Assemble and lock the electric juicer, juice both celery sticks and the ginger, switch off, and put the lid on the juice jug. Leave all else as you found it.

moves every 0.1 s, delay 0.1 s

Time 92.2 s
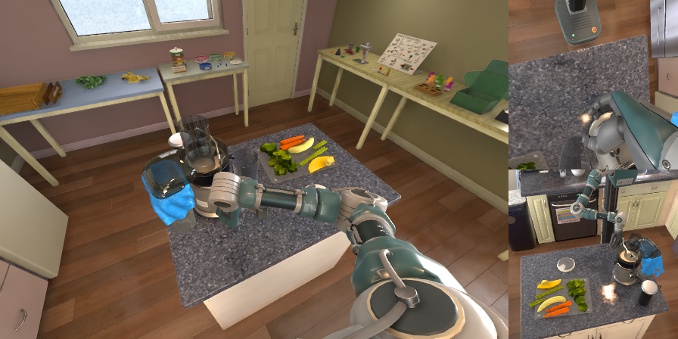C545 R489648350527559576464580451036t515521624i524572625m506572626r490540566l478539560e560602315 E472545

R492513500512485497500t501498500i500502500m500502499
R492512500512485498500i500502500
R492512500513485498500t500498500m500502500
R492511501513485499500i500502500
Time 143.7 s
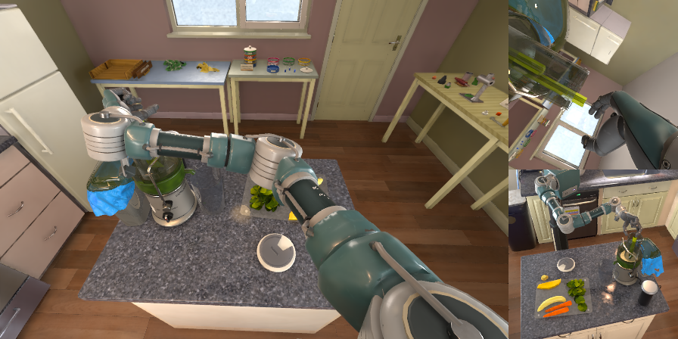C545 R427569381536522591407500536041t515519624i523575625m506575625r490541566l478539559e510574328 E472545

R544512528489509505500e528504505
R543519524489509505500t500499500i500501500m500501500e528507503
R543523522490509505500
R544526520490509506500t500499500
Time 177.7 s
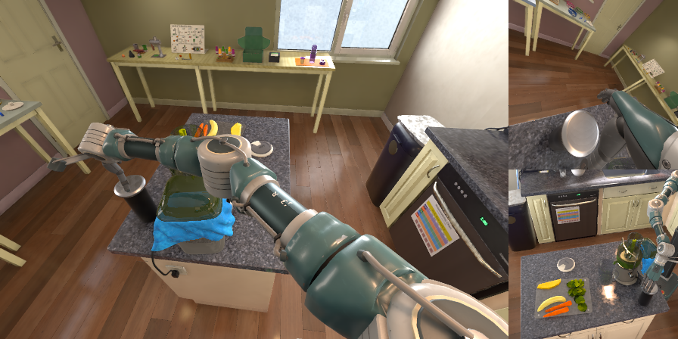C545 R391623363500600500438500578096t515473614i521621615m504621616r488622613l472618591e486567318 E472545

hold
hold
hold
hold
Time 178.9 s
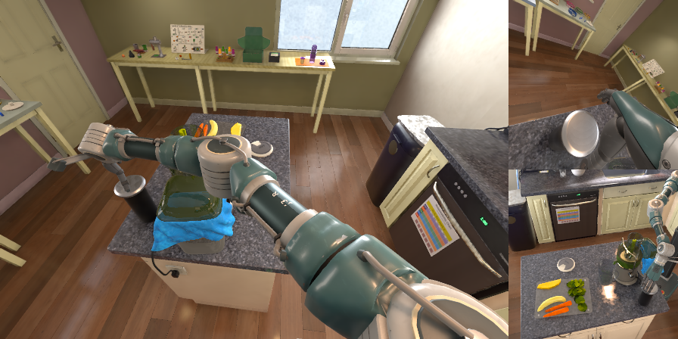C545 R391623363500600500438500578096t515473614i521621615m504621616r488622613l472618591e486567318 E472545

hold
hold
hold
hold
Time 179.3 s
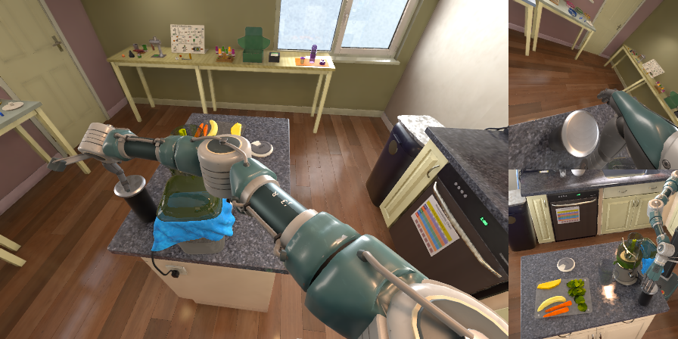C545 R391623363500600500438500578096t515473614i521621615m504621616r488622613l472618591e486567318 E472545

hold
hold
hold
hold
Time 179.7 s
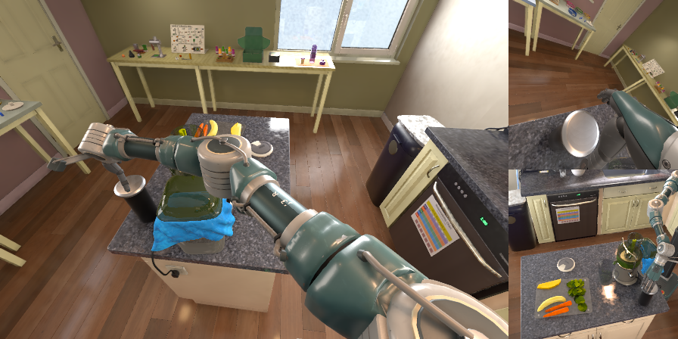C545 R391623363500600500438500578096t515473614i521621615m504621616r488622613l472618591e486567318 E472545

hold
hold
hold
hold
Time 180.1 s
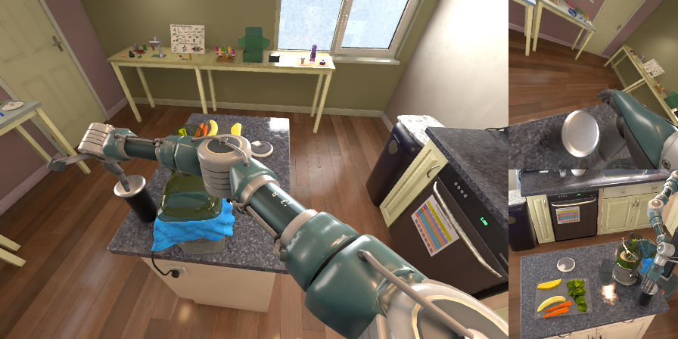C545 R391623363500600500438500578096t515473614i521621615m504621616r488622613l472618591e486567318 E472545

hold
hold
hold
hold
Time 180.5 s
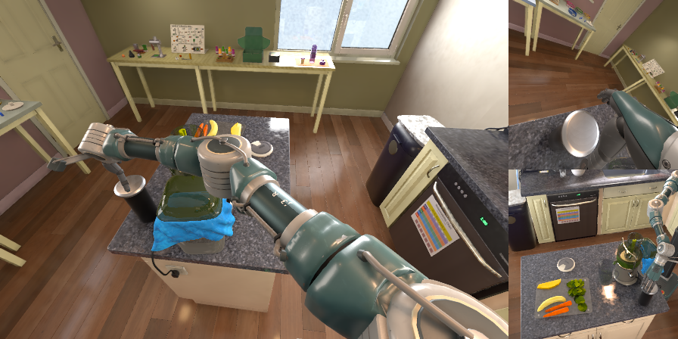C545 R391623363500600500438500578096t515473614i521621615m504621616r488622613l472618591e486567318 E472545

hold
hold
hold
hold
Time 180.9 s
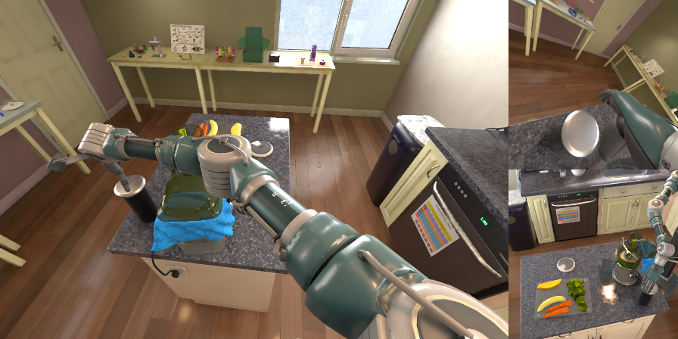C545 R391623363500600500438500578096t515473614i521621615m504621616r488622613l472618591e486567318 E472545

hold
hold
hold
hold
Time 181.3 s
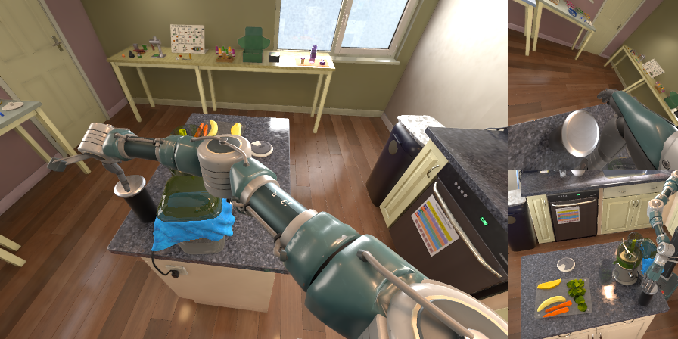C545 R391623363500600500438500578096t515473614i521621615m504621616r488622613l472618591e486567318 E472545

hold
hold
hold
hold
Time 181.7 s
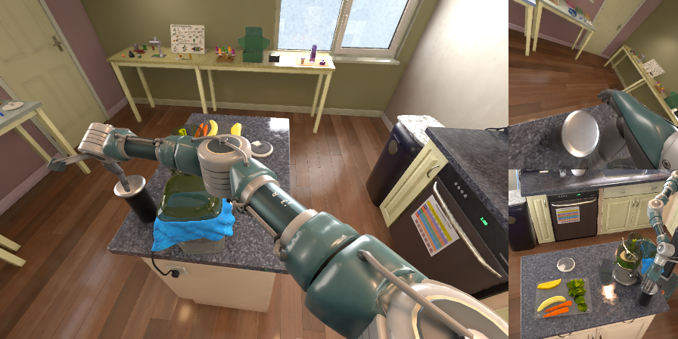C545 R391623363500600500438500578096t515473614i521621615m504621616r488622613l472618591e486567318 E472545

hold
hold
hold
hold
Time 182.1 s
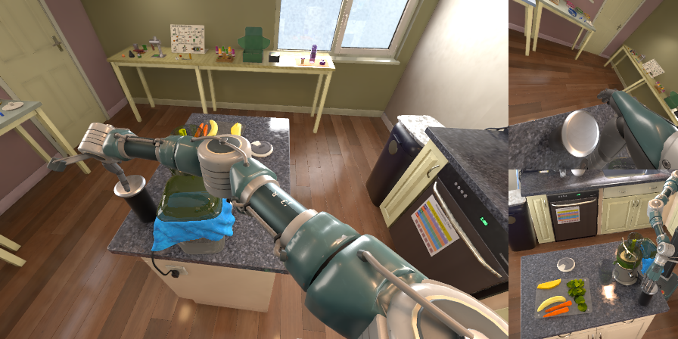C545 R391623363500600500438500578096t515473614i521621615m504621616r488622613l472618591e486567318 E472545

hold
hold
hold
hold
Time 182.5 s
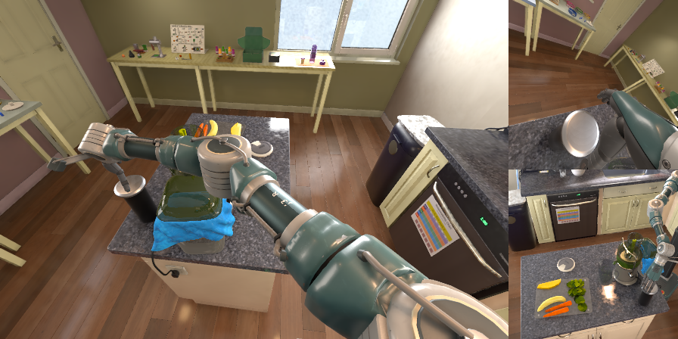C545 R391623363500600500438500578096t515473614i521621615m504621616r488622613l472618591e486567318 E472545

hold
R500501498
R499510497
R499520496
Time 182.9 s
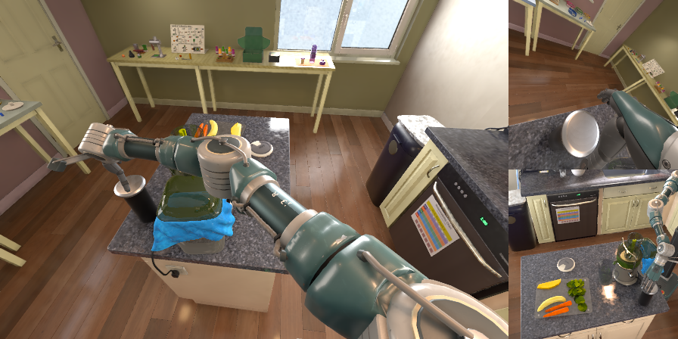C545 R391624363500600500438500578096t515473614i521621615m504621616r488622613l472618591e486568318 E472545

R499524496
R500521497
R501516498
R501512498
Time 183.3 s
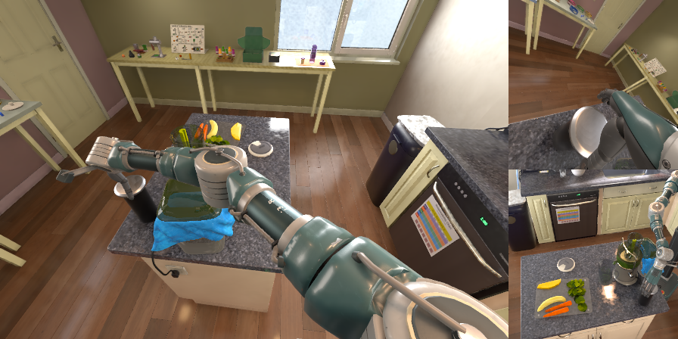C545 R391634362500600500438500578096t515473614i521621615m504621616r488622613l472618591e485573316 E472545

R500506498
hold
R501499498
hold
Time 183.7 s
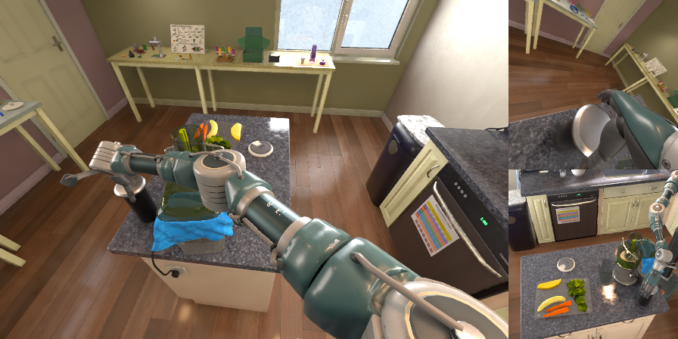C545 R390635362500600500438500578096t515473614i521621615m504621616r488622613l472618591e484574315 E472545

hold
hold
hold
hold
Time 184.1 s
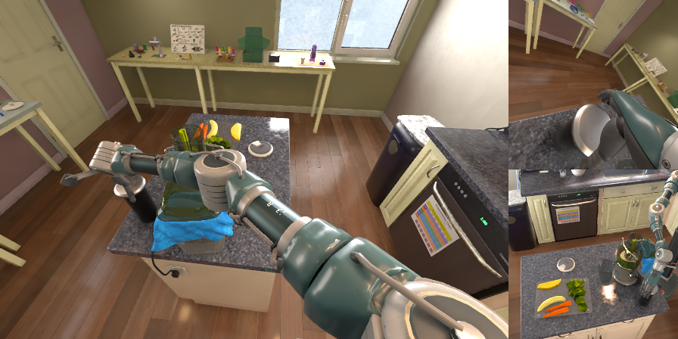C545 R391635362500600500438500578096t515473614i521621615m504621616r488622613l472618591e484574315 E472545

hold
hold
hold
hold
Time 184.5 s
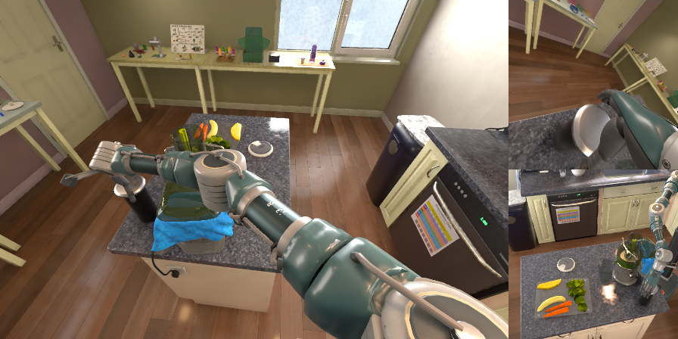C545 R391635362500600500438500578096t515473614i521621615m504621616r488622613l472618591e484574315 E472545

hold
R501499499t500503502i500496503m500496503r499494503l500496504
Rt500505504i500495504m500495504r499493504l500495505
Rt500504503i500495504m500494504r500494504l500495504
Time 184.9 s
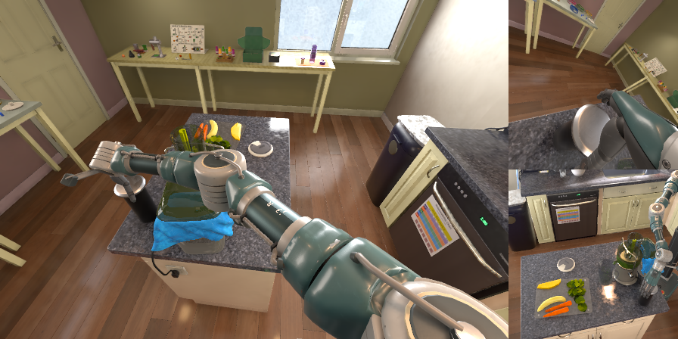C545 R391635363500600500438500578096t515475616i521618617m504618619r487617615l472615595e484574315 E472545

Rt500503502i500494504m500494504r500496503l500495504
Ri500493504m500494503r500496503l500495503
Rt500502501i500493504m500494503r500495503l500495504
Rt500503502i500493504m500494503r500495503l500495504
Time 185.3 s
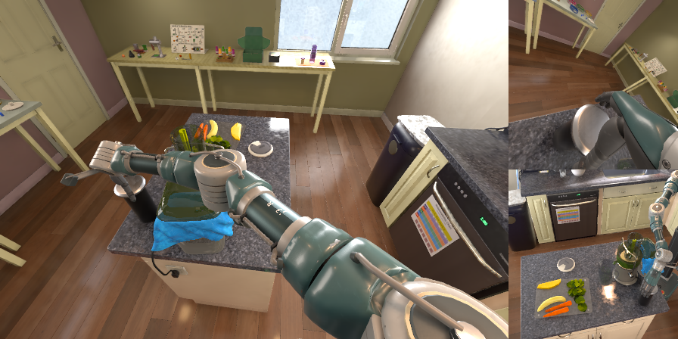C545 R391635363500600500438500578096t515479618i521611622m504612622r487613619l472609599e484574315 E472545

Rt500504502i500493503r500494502l500496503
Rt500507503i500493502m500495501r500494501l500495503
Rt500507503i500495501m500495501r500495501
Ri500494500m500495500r500494500
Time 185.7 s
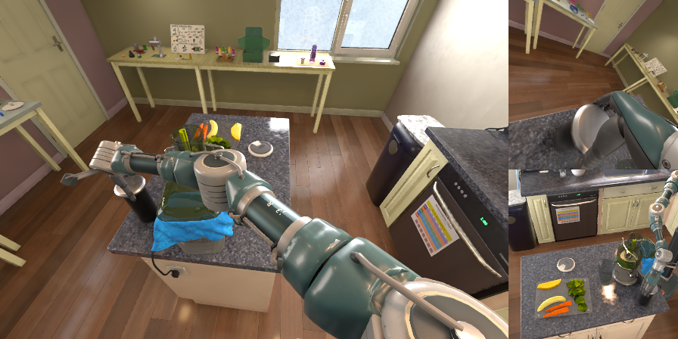C545 R391635363500600500438500578096t515485621i521602625m504605625r487605621l472603603e484574315 E472545

Rt500503502i500495500m500495500r500494500
Rt500503501i500495500m500495500r500495500
Rt500499500i500501500m500495500r500494500
Ri500501500m500495500r500494500
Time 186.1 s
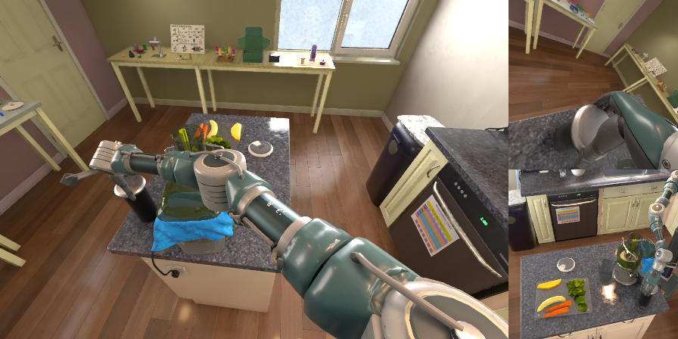C545 R391635363500600500438500578096t515486622i521597625m504598625r488597621l472602604e484574315 E472545

Rt500503501i500498500m500499500r500495500l500504498
Rt500526505i500487501m500496500l500503498
Rt501545504i500478501m500491500r500495501l500501499
Rt501556500i499473500m500486500r500492501
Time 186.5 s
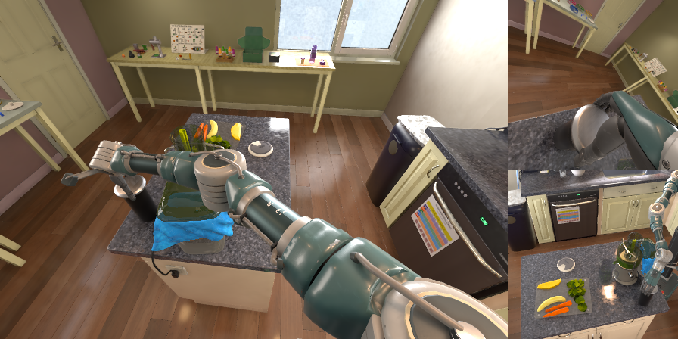C545 R391635363500600500438500578092t515489623i521595625m504597625r487595621l472604602e484574315 E472545

R500499498t501553500i499472500l500501500
Rt501554499i499470499m500484499
Rr501492500
Rm501484499l501498501
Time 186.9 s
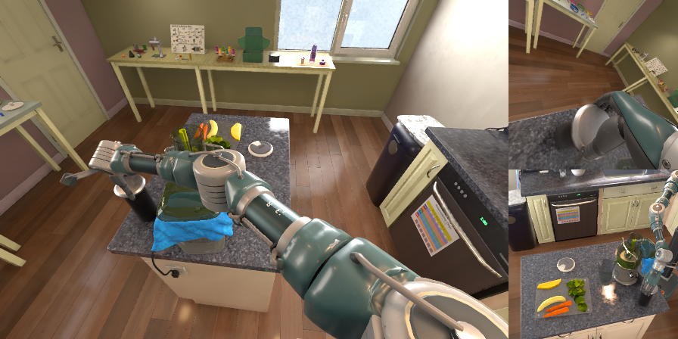C545 R391635362500600499438501578089t516491624i521595625m503596625r487595622l471605602e484574315 E472545

hold
hold
Rt500554499r501491501l500501500
R501498498
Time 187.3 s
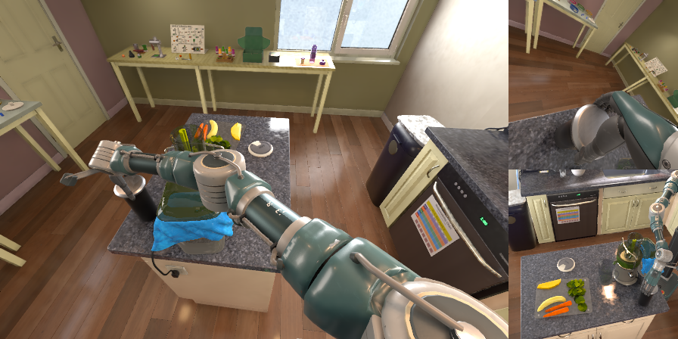C545 R391635362500600500438500578089t516491624i521595625m504596625r487595621l472603603e484574315 E472545

R501492498
R501482499r501492500l500497502
R501467499
R501454498e502476507
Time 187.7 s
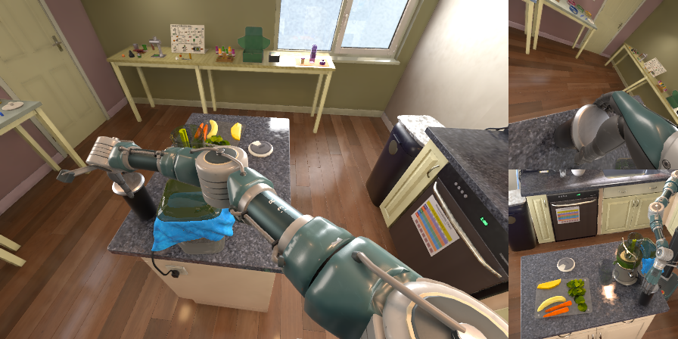C545 R391630362500600500438500578089t516491624i521595625m504596625r487595621l472602604e485572316 E472545

R502447498500499500500t499554499l500498501e503472507
R504445498500498500500e504473506
R506446499500497499500e505474506
R508447499500497499500
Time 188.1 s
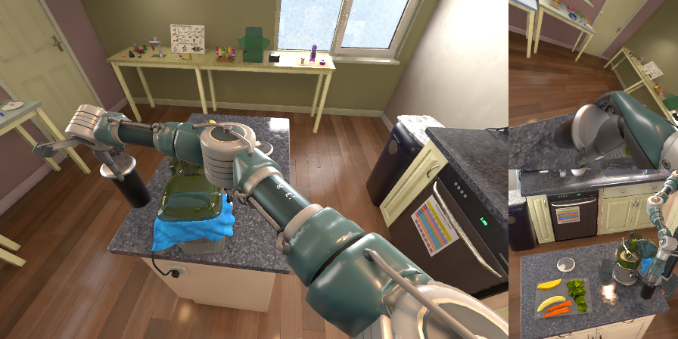C545 R392609363500600500436500577089t515491624i521595625m504596625r487595621l472599605e488562320 E472545

R510447498500496500500
R511444498500496500500
R511447498500495500500
R510447498500495500500e504474500
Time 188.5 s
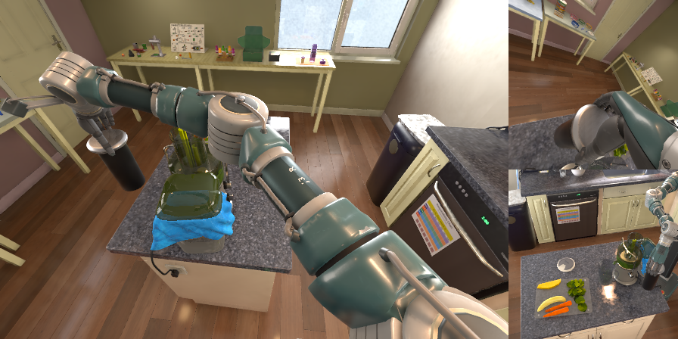C545 R396581363500600500431500573089t514491624i521595625m504596625r487595621l472599605e492547322 E472545

R510447499500495500500t501553499i499470499r502491501e504473498
R511447499500495500500e500473497
R511448498500495499500e498475493
R511447498500496500500e495473492
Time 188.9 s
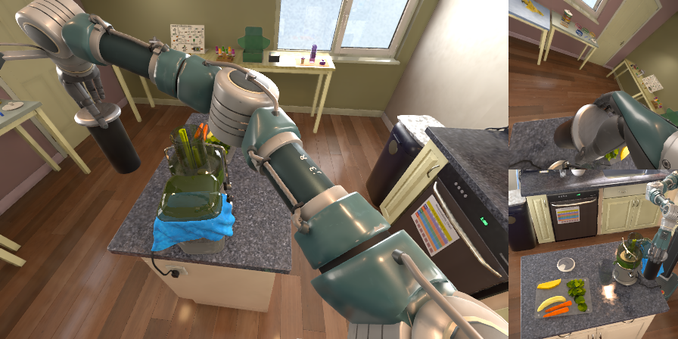C545 R401561363500600500426500567089t514491624i521595625m504596625r488595622l472599605e494537322 E472545

R510447498500496500500e494473488
R511447498500495500500e491472485
R512449498500495500500e490472482
R514453498501495500500e492472483
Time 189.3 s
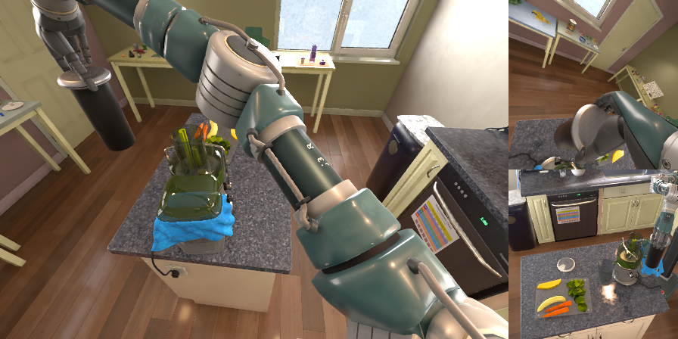C545 R405539364500600500422500562089t514491624i521595625m504596625r488595622l472599605e493525316 E472545

R519463498501495500500e502479492
R525473499500494499500e513487501
R533485501500494500500e526498514
R538494501500494500500e536505521
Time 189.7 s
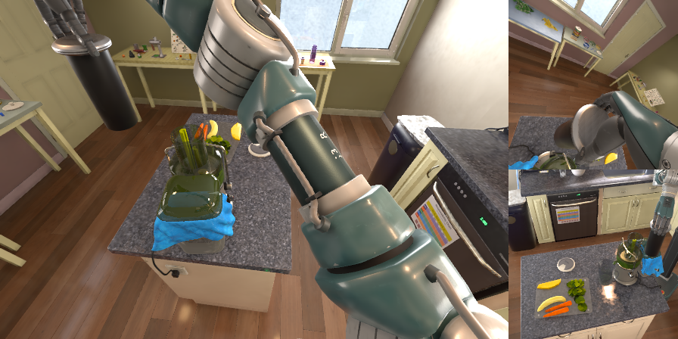C545 R415527364500600500417500555089t514491624i521595625m504596625r488595622l472599605e499519318 E472545

R541500501500493500500t501552499r501492501
R540500500499493500500
R539500499499493499500
R538500498500493499500
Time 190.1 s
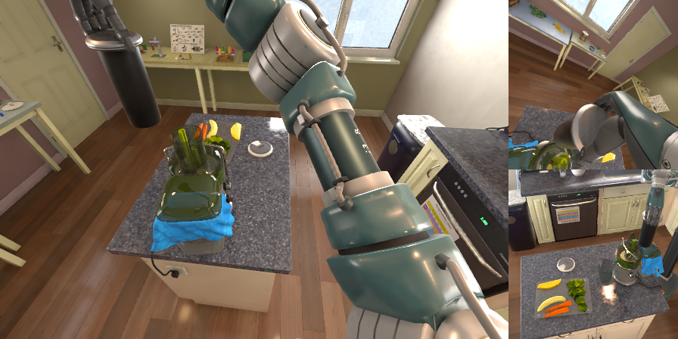C545 R430527365500600500412500548089t514491624i521595625m504596625r488595622l472599605e512522324 E472545

R538500499500493500500
R538500500500493500500
R531500500499494500500t502551500i498470499e525505504
R522499499499496499500
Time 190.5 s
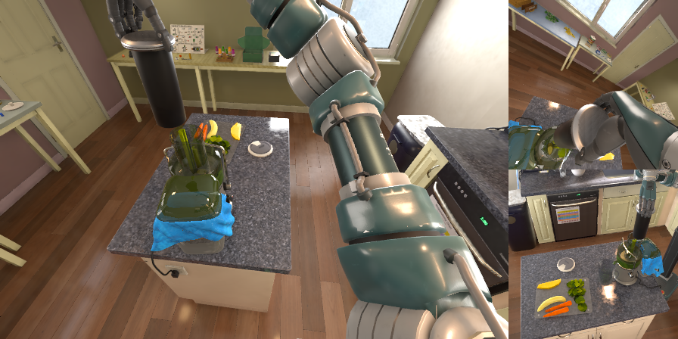C545 R447527366499600500407499538089t515491624i521595625m504596625r488595622l472599605e529527329 E472545

R510498498
hold
hold
hold
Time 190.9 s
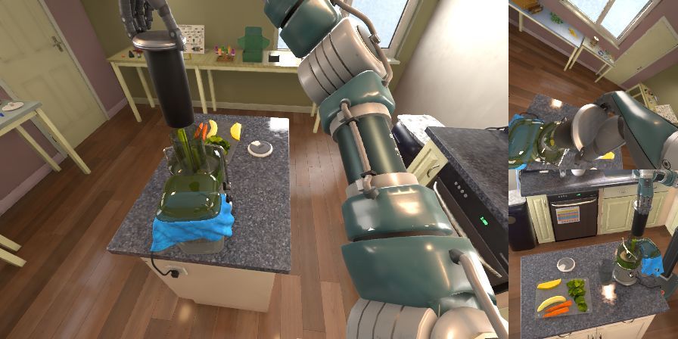C545 R450527366500600500407500536089t516491624i521595625m504596625r487595622l472599605e531527329 E472545

hold
hold
hold
hold
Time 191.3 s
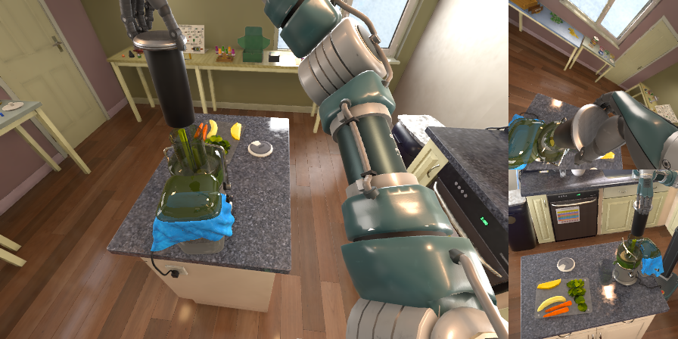C545 R450527366500600500407500536089t516491624i521595625m504596625r487595622l472599605e531527329 E472545

hold
hold
hold
Rt500550500i499469499
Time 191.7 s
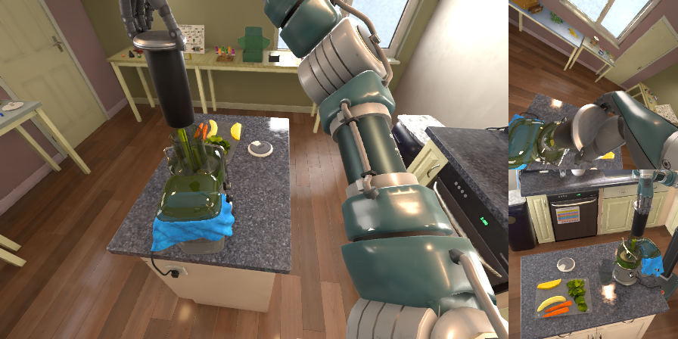C545 R450527366500600500407500536089t516491624i521595625m504596625r487595622l472599605e531527329 E472545

hold
hold
hold
hold
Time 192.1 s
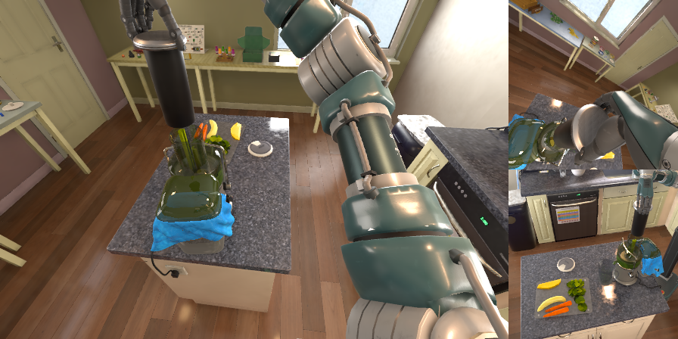C545 R450527366500600500407500536089t515491624i521595625m504596625r487595622l472599605e531527329 E472545

hold
hold
hold
hold
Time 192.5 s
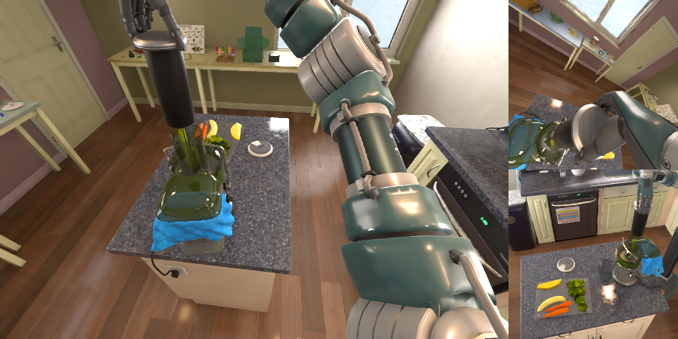C545 R450527366500600500407500536089t515491624i521595625m504596625r487595622l472599605e531527329 E472545

hold
Rt499550500
hold
hold
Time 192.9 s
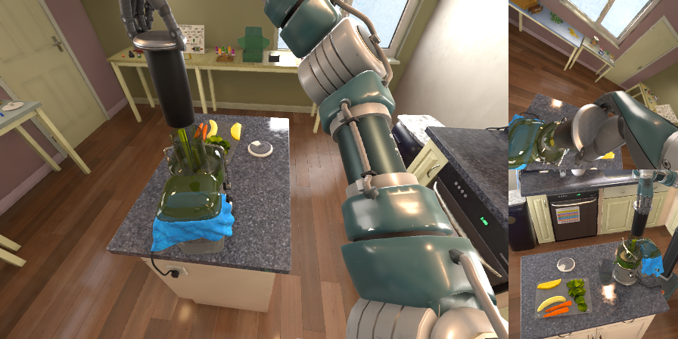C545 R450527366500600500407500536089t515491624i521595625m504596625r487595622l472599605e531527329 E472545

R499501497501500500500
R499504497502500499500
R499506497502500498500
R499506497502500498500
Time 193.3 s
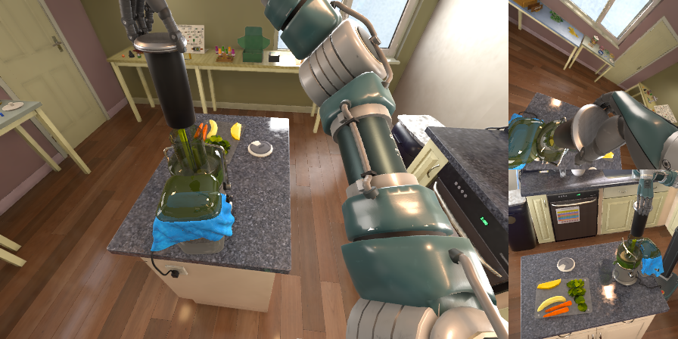C545 R450528366502600502407501536089t515491624i521595625m504596625r487595622l472599605e531528329 E472545

R499505497502500499500
R499504497
R499503497
R499502498
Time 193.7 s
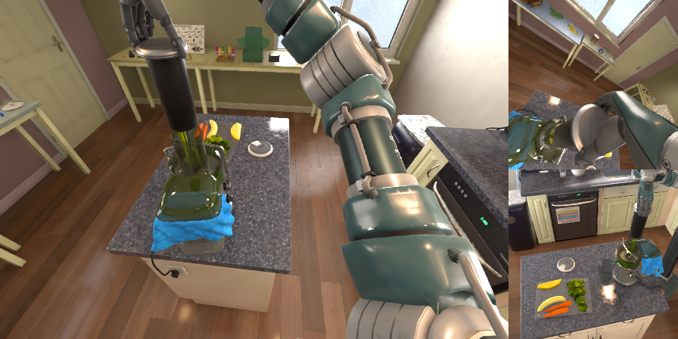C545 R450531366502600503407501536089t515491624i521595625m504596625r487595622l472599605e532529330 E472545

R499502498
R500503498
R500503497t499549501r502493500
R500503497
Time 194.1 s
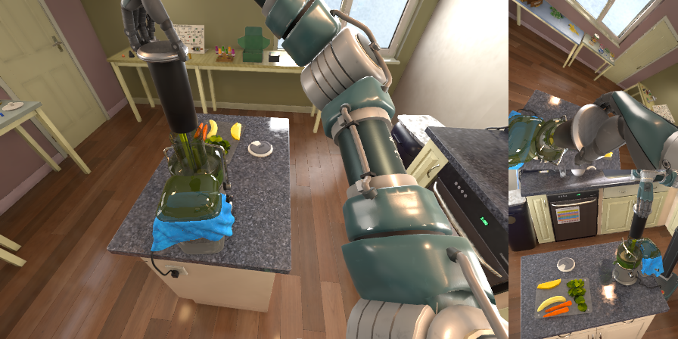C545 R450532366503600503407501536089t515491624i521595625m504596625r487595622l472599605e533530330 E472545

R499502498
R499502498
R499502498
R500503498
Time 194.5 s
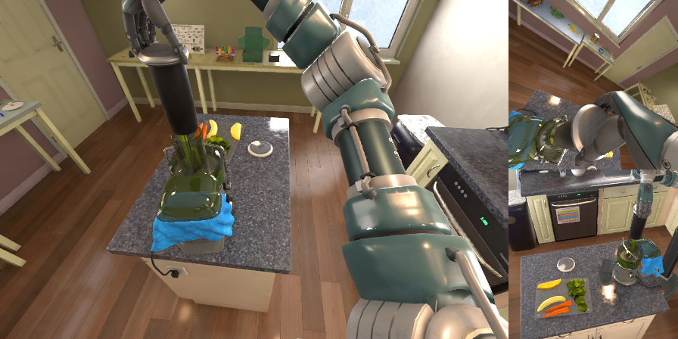C545 R450533366503600503407501536090t514490624i521594625m504595625r488595622l472599605e533531330 E472545

R500503498
R500503498
R499502497t501549501m501485500r501492500
R499502497
